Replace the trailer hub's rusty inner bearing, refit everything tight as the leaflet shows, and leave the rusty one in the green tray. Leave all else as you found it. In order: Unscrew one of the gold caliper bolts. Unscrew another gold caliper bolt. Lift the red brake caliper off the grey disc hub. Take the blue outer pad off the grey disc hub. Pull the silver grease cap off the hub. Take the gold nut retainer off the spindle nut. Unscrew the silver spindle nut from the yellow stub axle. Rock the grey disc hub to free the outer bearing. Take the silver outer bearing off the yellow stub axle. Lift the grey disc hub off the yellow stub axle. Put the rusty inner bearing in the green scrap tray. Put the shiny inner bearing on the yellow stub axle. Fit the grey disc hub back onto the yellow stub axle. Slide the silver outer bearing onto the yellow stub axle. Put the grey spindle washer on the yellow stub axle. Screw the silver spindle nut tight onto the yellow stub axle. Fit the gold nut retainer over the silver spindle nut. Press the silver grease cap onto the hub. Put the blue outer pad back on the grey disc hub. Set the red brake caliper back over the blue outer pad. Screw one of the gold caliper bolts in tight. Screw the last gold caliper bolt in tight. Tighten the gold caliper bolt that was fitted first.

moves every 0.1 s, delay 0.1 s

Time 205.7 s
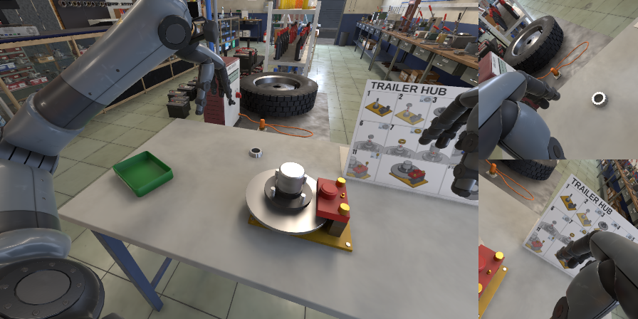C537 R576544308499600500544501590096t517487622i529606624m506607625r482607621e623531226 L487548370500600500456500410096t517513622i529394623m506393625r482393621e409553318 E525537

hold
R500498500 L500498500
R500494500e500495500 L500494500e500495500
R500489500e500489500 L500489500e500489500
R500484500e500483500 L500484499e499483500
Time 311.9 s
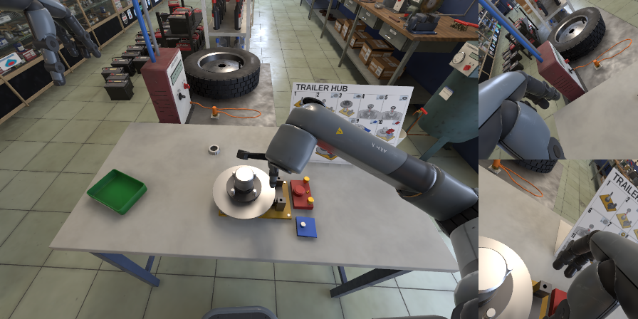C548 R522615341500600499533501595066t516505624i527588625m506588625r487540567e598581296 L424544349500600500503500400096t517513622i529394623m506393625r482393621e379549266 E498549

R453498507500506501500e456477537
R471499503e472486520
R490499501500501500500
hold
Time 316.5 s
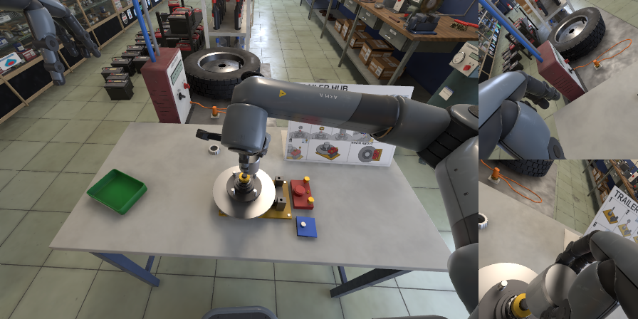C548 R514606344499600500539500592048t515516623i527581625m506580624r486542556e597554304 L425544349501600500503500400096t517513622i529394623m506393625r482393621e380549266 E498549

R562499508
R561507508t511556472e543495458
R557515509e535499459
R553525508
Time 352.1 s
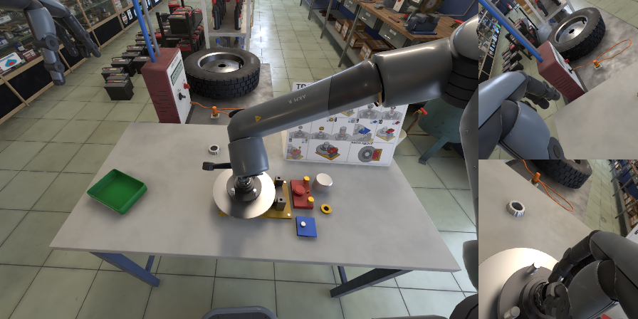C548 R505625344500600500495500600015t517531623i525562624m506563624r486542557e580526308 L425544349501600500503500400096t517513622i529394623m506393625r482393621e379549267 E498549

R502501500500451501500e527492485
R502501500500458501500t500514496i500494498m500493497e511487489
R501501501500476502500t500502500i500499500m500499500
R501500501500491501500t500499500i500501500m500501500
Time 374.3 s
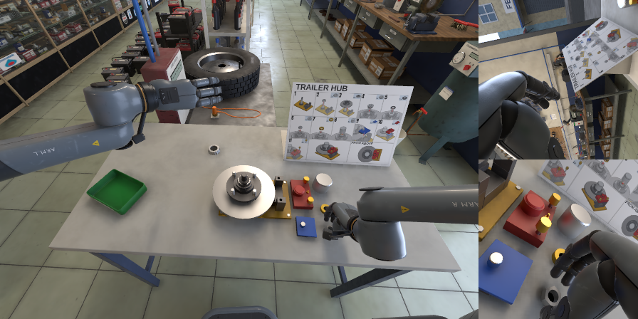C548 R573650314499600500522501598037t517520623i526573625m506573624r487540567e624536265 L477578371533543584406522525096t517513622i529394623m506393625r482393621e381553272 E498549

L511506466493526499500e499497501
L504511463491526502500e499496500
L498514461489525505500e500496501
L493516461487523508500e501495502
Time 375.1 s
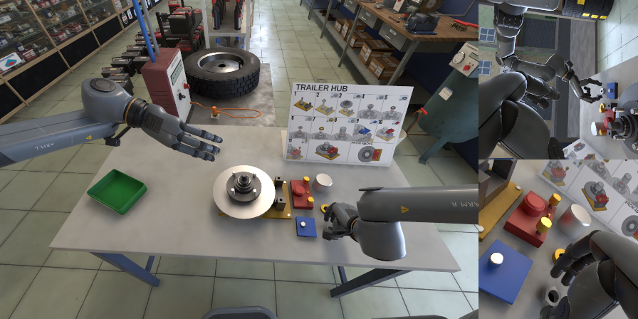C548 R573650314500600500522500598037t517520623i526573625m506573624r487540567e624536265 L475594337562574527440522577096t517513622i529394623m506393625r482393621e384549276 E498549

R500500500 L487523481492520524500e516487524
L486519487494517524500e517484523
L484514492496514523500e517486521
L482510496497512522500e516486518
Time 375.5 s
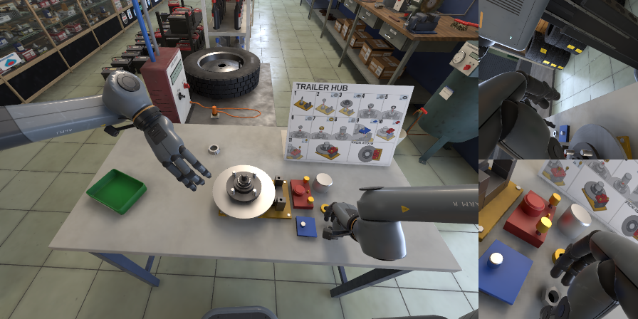C548 R573650314499600500522501598037t517520623i526573625m506573624r487540567e624536265 L468604329537593507458511590096t517513622i529394623m506393625r482393621e390544285 E498549

L481506498497509521500e515486515
L482503500498507519500e513488512
L484501501499506516500e511490510
L487500502499504513500e509493508
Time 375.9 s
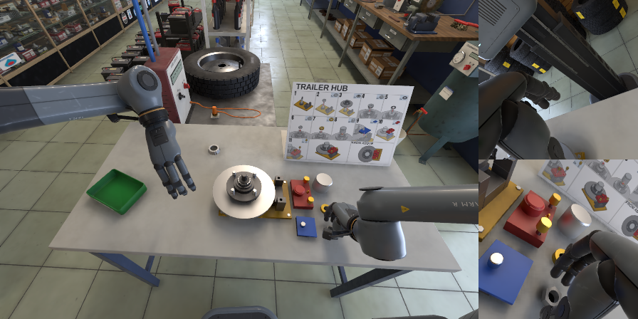C548 R573650314499600500522501598037t517520623i526573625m506573624r487540567e624536265 L459607328511599501468503595096t517513622i529394623m506393625r482393621e395539290 E498549

L490499502499503510500e507495506
L493499501500502506500e504496503
L496499501500501503500e502496501
hold
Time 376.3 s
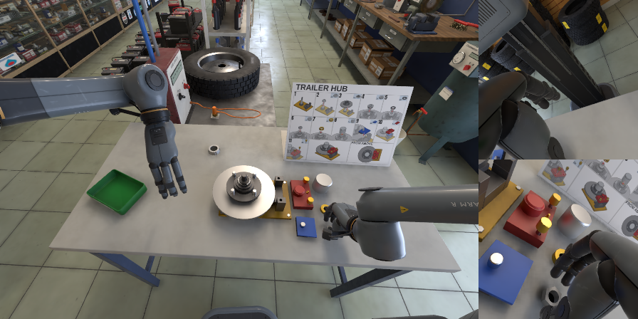C548 R573650314499600500522501598037t517520623i526573625m506573624r487540567e624536265 L455607329500600500471500596096t517513622i529394623m506393625r482393621e397537292 E498549

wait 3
Lr500505501
Lr502527499
Lr505559478
Lr504557453
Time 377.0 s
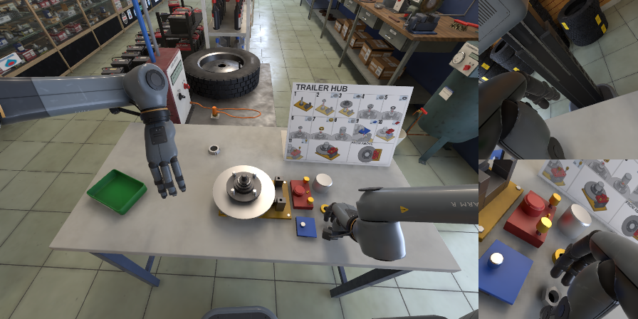C548 R573650314499600500522501598037t517520623i526573625m506573624r487540567e624536265 L455606329500600500471500596096t517513622i529394623m506393625r484413621e397537292 E498549

Lr502533453
hold
Lr500501491
Lr500500495
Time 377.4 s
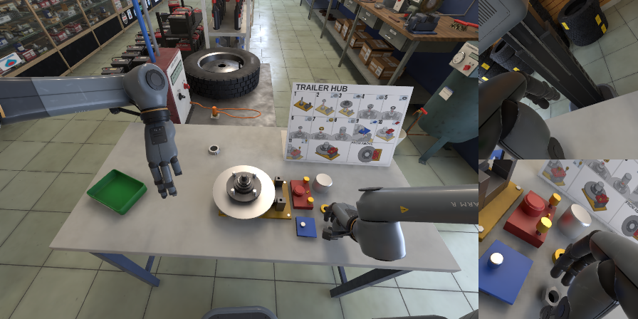C548 R573650314499600500522501598037t517520623i526573625m506573624r487540567e624536265 L455606329500600500471500596096t517513622i529394623m506393625r487460572e397537292 E498549

R500493500 L509502498499497498500t500496501i500504501m500504500r500500496
R500475500t500506499i500497499m500497499r500500499 L529507496497489493500t500490502i499509501m500510500
R497461503501504499500t500501500i500499500m500499500r500500501 L547511494496482489500t500490501i499512501m500512500r500500499
R490456509501513498500t500504500i500499500m500498500r500501500 L553512493496480487500t500488500i499512500m500512500
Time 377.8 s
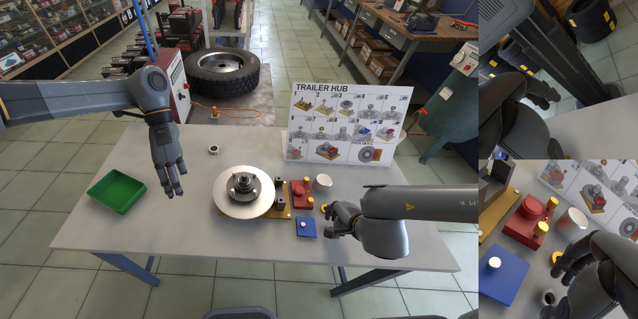C548 R573643314500600500523500597033t517523623i526572624m506572624r487540566e625533256 L464609328507600497460505592089t517506623i528402625m506400625r487460567e398541293 E498549

R484461515500522497500t501512498i500494500m500495499r500500498 L551512494497481487500t500488500i499511500m500512500
R477472522500531495500t500499500i500501500m500500501r500499500 L545512498498484489500t500487500i499511500m500512500
R472481528500538494500t500497501i500500501m500500501r500500501 L539511502499486490500t500486500i499512500m500512500
R467483532499543493500i500502500r500500501 L535510510500490493500t500487500i499511500m500512500e510511509
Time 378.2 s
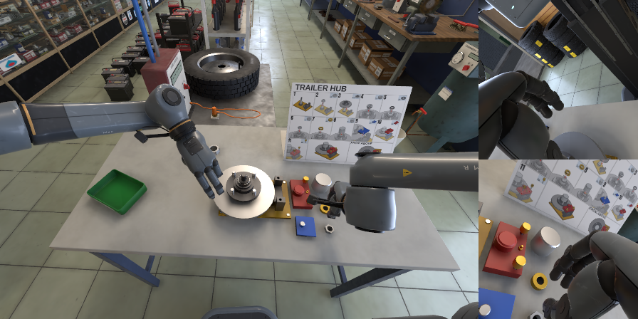C548 R565628322504600501558497582027t517527623i526570624m506570624r487540566e616531280 L485613326524597497440517578058t517491624i527416625m506416625r487460567e399549296 E498549

R463481534499548492500 L531510516500495496500t500490500i499511500m500512500e519509516
R461480535498551492500e433512563 L522506514t500493500i500505500m500505500
R460481535496552493500e429503548 L510502506t500498500i500504500m500504500
R461485533494550494500e427496535 Lt500498500
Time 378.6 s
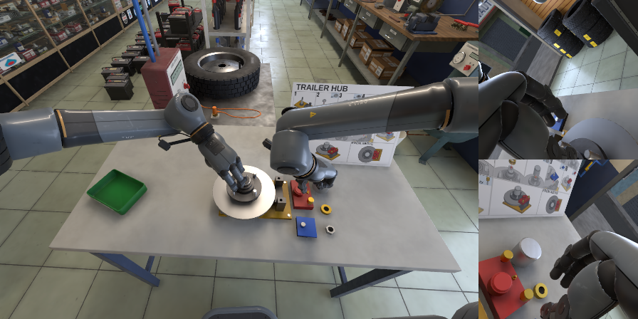C548 R549619336512599492597490522031t517523624i526571624m506570625r487540567e588535307 L497617331528596498435521573035t517479624i526428625m506427625r487460567e406551300 E498549

R463488532494547495500e431497524 Lt500496499i500504499m500504499r500500499
R469493528496541496500e442504515 Lt500499500i500501500m500501500
R477497522497532498500e457510509 Li500499500
R483500517497525500500e468514506
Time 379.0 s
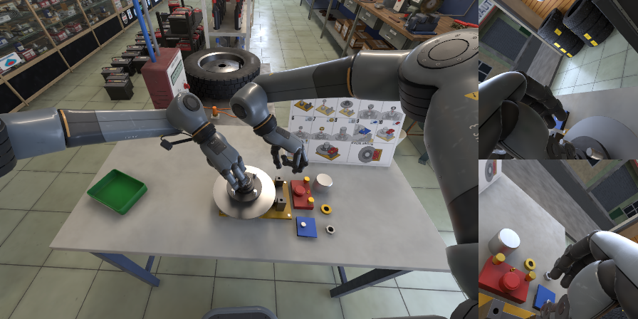C548 R534614348509597477589482458031t517523624i526571624m506570625r487540567e563536315 L497617331529596498435521574030t517477623i526430625m506430624r487460566e407551300 E498549

R486502515497524500500e471517504 Lr500500501
R484503512497523499500e469515501
R474505499498517499500e474511500
R466507487499510500500e484508499 L499500500
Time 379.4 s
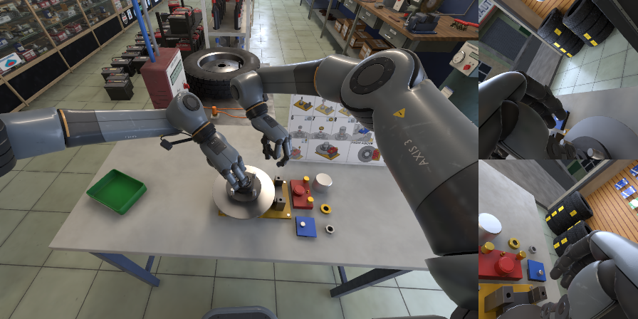C548 R525615353500596471570479431031t517523624i526571624m506570625r487540567e549543316 L497616331529596498435521574031t517477624i526429625m506430625r487460567e406551300 E498549

R478506487500505501500e494503500
R493502495
hold
hold
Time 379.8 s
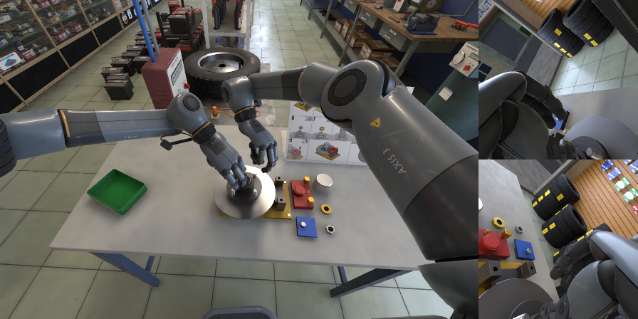C548 R518616350498596471565479427031t517523624i526571624m506570625r487540567e548544316 L497617331529596498435521574031t517477624i526429625m506430625r487460567e406551300 E498549

hold
hold
R496510501 L499510502
R493520503 L500521504
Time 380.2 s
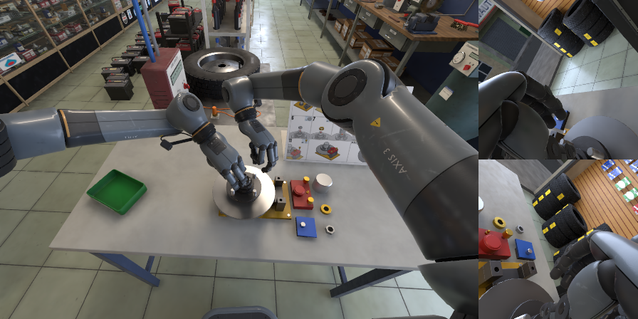C548 R518617350498596471565480427031t517523624i526571624m506570625r487540567e547545316 L497617331529596498435521574031t517477624i526429625m506430625r487460567e406552301 E498549

R492525505 L500526505
R492524505500500499500e482525495 L499524505
R495522502e485521495 L499522503
R498517500e491516497 L500518500
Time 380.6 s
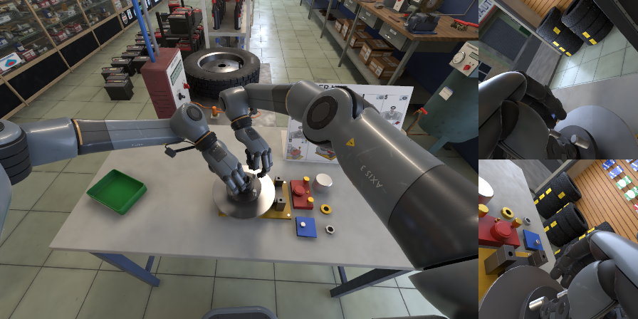C548 R514627351498596471565479427031t517523624i526571624m506570625r487540567e539557314 L497628333529596498435521573031t517477624i526429625m506430625r487460567e409558301 E498549

R500510499 L500510499
hold
hold
L500500500
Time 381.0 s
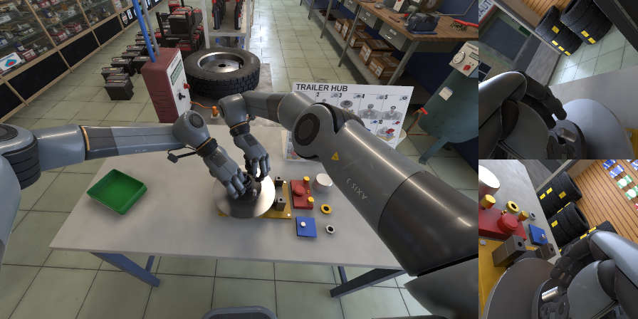C548 R514631351498596471565479427031t517523624i526571624m506570625r487540567e539559314 L497631333529596498435521573031t517477624i526429625m506430625r487460567e409559302 E498549

hold
R500501501 L500503500
R499503502500499500500 L501505500
R499504501500498500500e494504498 L502506500
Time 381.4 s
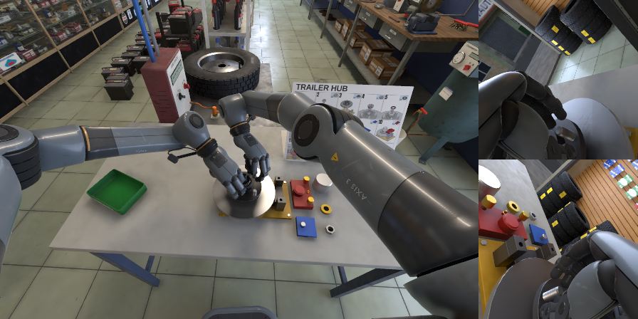C548 R513631352498596471565479427030t517524624i526571624m506570625r487540567e538560314 L497632334529596498435521573031t517477624i526429625m506430625r487460567e410560302 E498549

R499504501e493501498 L502506500
R499504500500499500500t500498500 L500504500
Rt500497500 L500504500
hold
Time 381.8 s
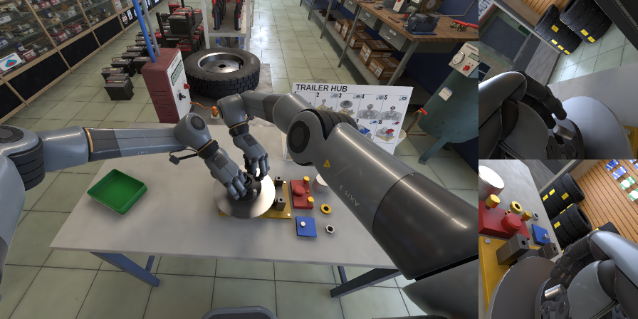C548 R513632353498596472567480428029t517525623i526571624m506570625r487540567e536560314 L497633334529596499435520573031t517477623i526429625m506430625r487460567e410561303 E498549

Rt499501500i500499500m500497499 Lt500498500i500503500m500503500
Rt499502501i500496501m500494500 Lt500496500i500505500m500505500
Rt500502501 Lt500496500m500505500
Rt500503500i500495500m500495500 Lt500496500i500505500m500505500
Rt500504500i499493500m500494500 Lt501496500i500505500m500505500
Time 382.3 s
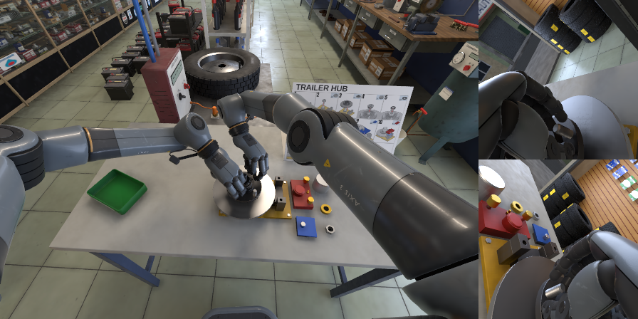C548 R513632353498596472567480428022t517527624i525567625m506565625r487540567e536560314 L497633334529596499435520573023t516474623i525434625m506434625r487460567e410560302 E498549

Rt500504500i499493500m500495500 Li500505500m500501500
R502503498t500505500i499494500m500495500 Lt501496500i500505500
Rt500506500i499493500m500499500 Li500505500
R501504498t500506499i499493499 Lt501496501i499505500
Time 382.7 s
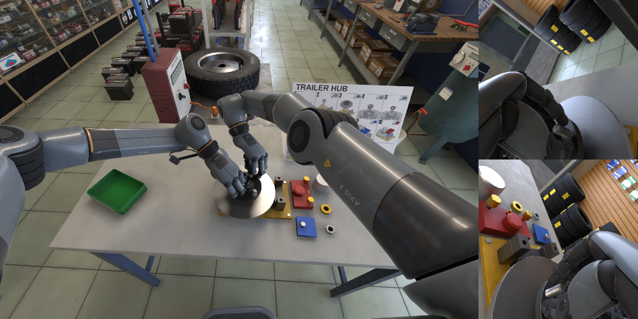C548 R513632353498596472567480428014t517529624i525560625m506559625r487540567e537559314 L497634334529596499435520574016t516470623i525440625m506435625r487460567e410561302 E498549

R500503499t500506500i500496500 Li500502500
Rt500505500i500499499 Lt501496500i500500499
Rt500504500 Lt500494500
Rt501509497i499491497m500494498 Lt500494500
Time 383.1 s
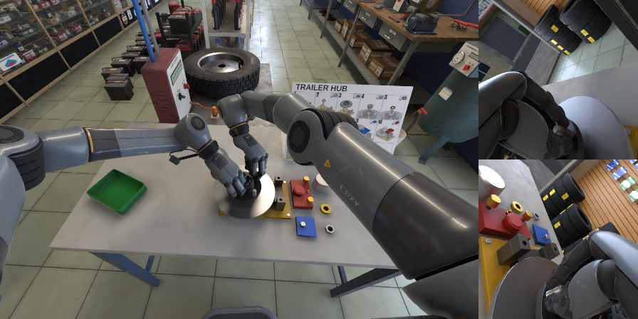C548 R513632353498596472567480428006t516536624i524557625m506560625r487540567e536560314 L497634334529596499435520574011t516466624i525441625m506435625r487460567e410561302 E498549

Rt504530486i498479492m500484492r500500498 Lt501491497i500505499m500506498r500500499
Rt508545470i498470485m500476485r500500497 Lt505470486i499517494m500517493r500500497
Rt510549463i497469482m500475483r500500497 Lt509455470i498526487m500526486
Ri498473484m500473482r500500497 Lt511451463i498528484m500528483r500500497
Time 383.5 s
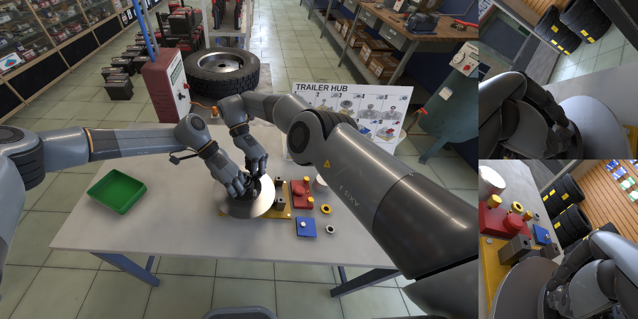C548 R513632353499596472567480428000t515540622i524551624m506557624r487540564e536560313 L497634333529596498436521574005t514462623i524443624m506438624r487460565e410561302 E498549

Rr500500497 Lt514452464i498528484m500526484r500500497
Rt512547465r500500497 Li498530483m500516491r500500497
Rm500472481r500500497 Lt515455466i497531483r500500497
Lr500500497
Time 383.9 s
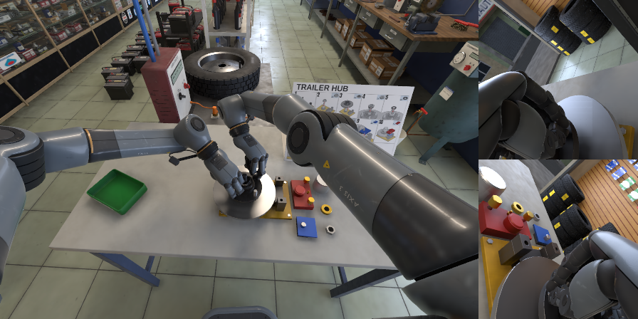C548 R514632353499596472567479428000t515541622i524551624m506558625r487540561e536561313 L497634333528596498435521573000t512458621i524443624m506446621r487460561e410561302 E498549

Rt508538477i498478489m500478487 Lt512463477i498524488m500512493
Rt503514495i499492497m500492497r500500501 L504499500t504486495i499509497m500504498r500500501
Rt500499500i500501500m500501500 Lt500501500i500499500m500499500r500500502
R500501497i500502500 Lt500501500
Rt500499499i500502499m500502499 Lt500501499i500498499m500497500
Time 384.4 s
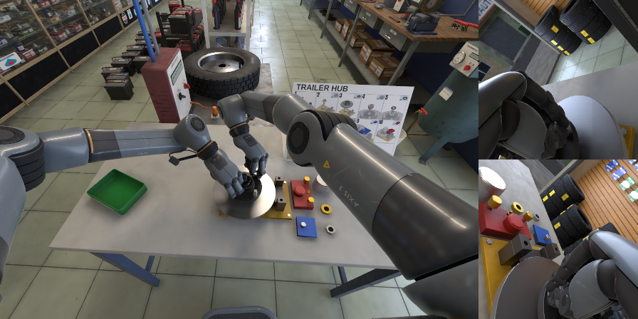C548 R514632353499596472567480428001t515538623i524552624m506559625r487540560e537560313 L497634333528596498435521573001t512461622i525441625m506446621r487460561e410561302 E498549

Rt500500499i500503500m500502499 L503499501t500501499i500498499
Rt500496500i501509501m500505500r500500501 Lt501506500i501494500m500491502r500500501
R498500498t501488501i502517501m500511500r500500504 Lt503516501i501487500m500481503r500500503
Rt502483501i502520499m500511500r500500505 Lt505519502i501489501m500476504r500500504
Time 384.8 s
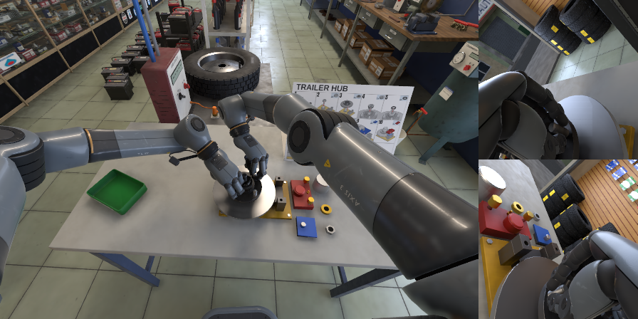C548 R514632352499596471567479428009t515536622i525558625m506564625r487540561e536560313 L497635333528596498435521573006t512463621i525436624m506444620r487460562e410561302 E498549

Rt502482501i501511500m500506500r500500504 Lt506519502i500495500m500476504r500500504
Rt502485501i500503500m500501500 Lt505513502m500495502
Rt502488501i500498501m500499500r500500501 Lt504511501i500501500m500506500
Rt502490501m500499500r500500501 Lt503509502m500509500
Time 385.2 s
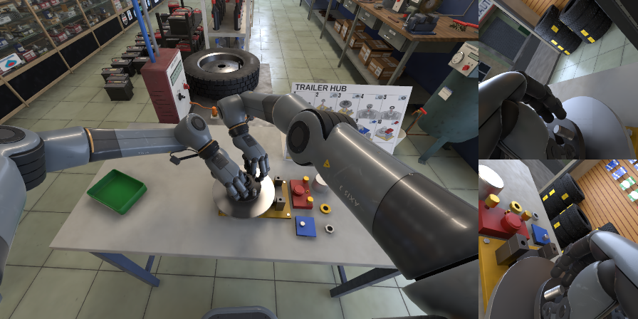C548 R513632353498596471567480428032t516523622i526572624m506572625r487540566e536560314 L498633334529596499435520574037t518478623i526429624m506422625r487460566e410561303 E498549

Rt501492501
Rt500495502 Lt501507502
R500503500t500496502
Rt499498501 Lt501507501
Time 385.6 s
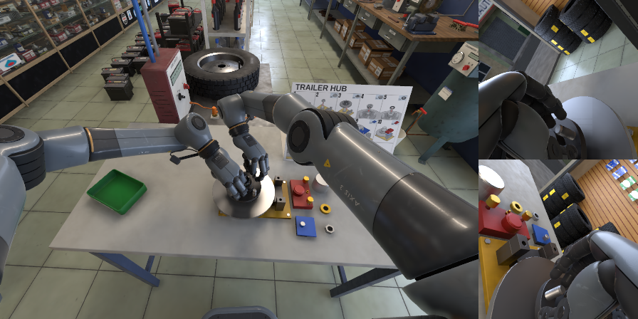C548 R513632353498596472567480428036t518518624i526571625m506571625r487540566e536560314 L498633334529596499435520574033t518479624i526429624m506429625r487460566e410560303 E498549

Rt499499501 Lt500506501
Rt499499500
Rt499500500 Lt500506501
Rt499500500 Lt500506501
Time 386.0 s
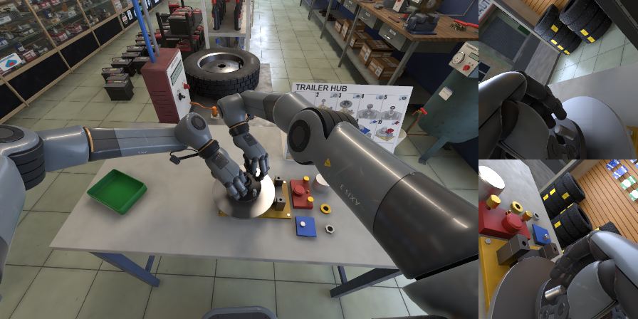C548 R513632353498596472567480428034t518520624i526571625m506571625r487540566e536560314 L498633334529596499435520574032t518478624i526429624m506429625r487460566e410560303 E498549

Rt499500500
Rt498501500 Lt500506501
R500502499 L498503501
R500494499t498502500 L499495501
R500484499 L499485501t500506500
R501476499t500502500e508477503 L500476498t499500499
R504473497e513476504 L501473495t499495499
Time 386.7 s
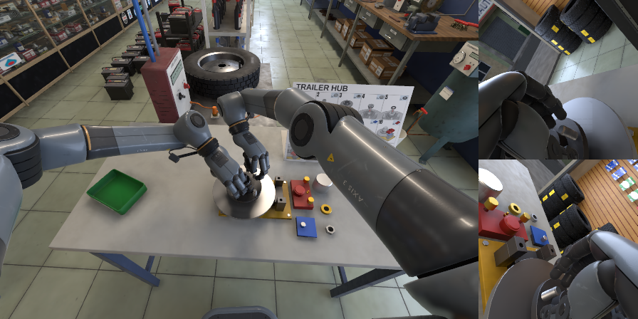C548 R513627352499596471567480428033t516522624i526571625m506571625r487540566e538553314 L497629333529596499435521573037t517483624i526429624m506429625r487460566e409557301 E498549

R508471495t501501500e518472503 L503472490
R510471494e520471502 L504472488
R507482496 L502482492t500498500
L501495497
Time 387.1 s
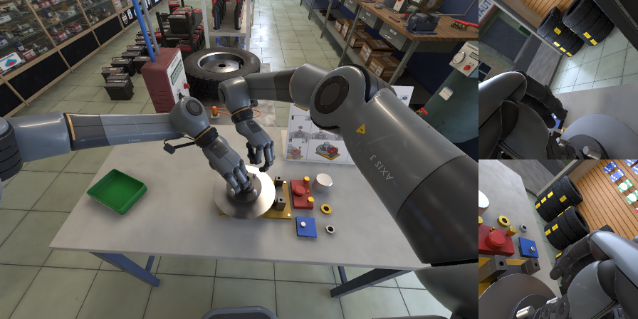C548 R517615351499596472567480428032t517523624i526571625m506571625r487540566e545542316 L498617330529596499435520574032t517478624i526429624m506429625r487460566e406552300 E498549

R499500500499500500500
L499501500
hold
hold
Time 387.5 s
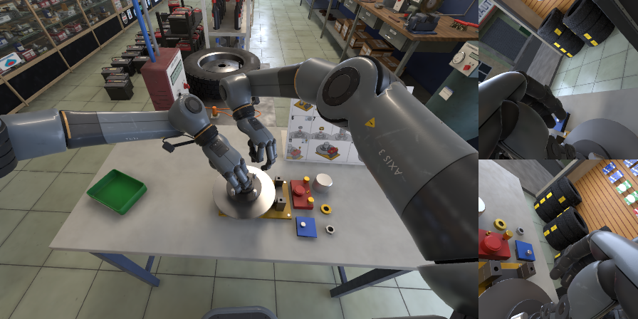C548 R517615350499596471567479428032t517523624i526571625m506571625r487540566e545542315 L498617329529596498435521573031t517477624i526429624m506429625r487460566e406552300 E498549

hold
hold
L501500500
R501500500
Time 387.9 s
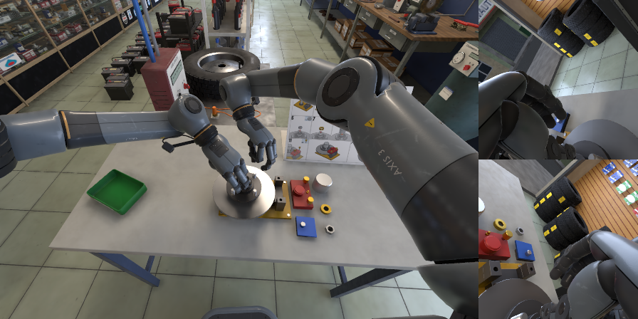C548 R517615350499596471567479428032t517523624i526571625m506571625r487540566e545542316 L498617329529596498435521574031t517477624i526429624m506429625r487460566e406552300 E498549

hold
hold
hold
R496511501 L498510504500499500500
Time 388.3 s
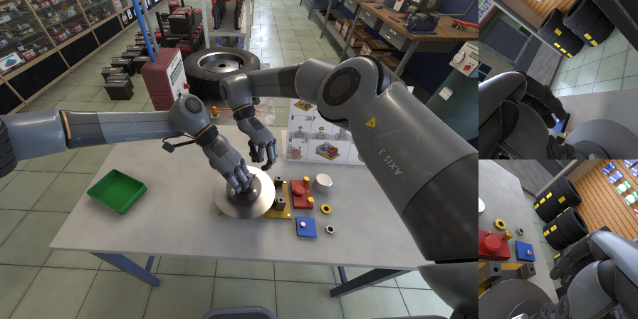C548 R517615350499596471567479428032t517523624i526571625m506571625r487540566e545542316 L499617329529596498435521574031t517477624i526429624m506429625r487460566e406552300 E498549

R492522502 L496521508
R491527502500501500500 L496525509
R492526503 L497523508
R496523501 L498521504
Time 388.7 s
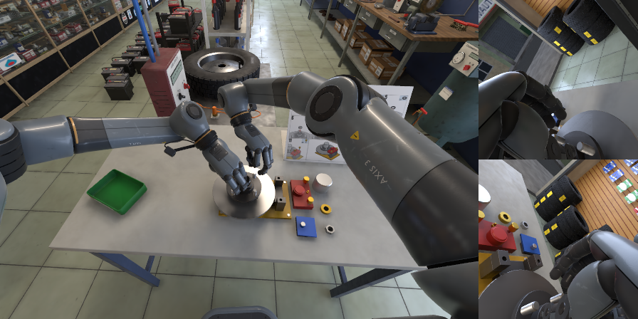C548 R514624351498596471566479428032t517523624i526571625m506571625r487540566e541554315 L498625332529596498435521573031t517477624i526429624m506429625r487460566e408557301 E498549

R499519500 L499518501
R500511500 L499511500501499500500
hold
hold
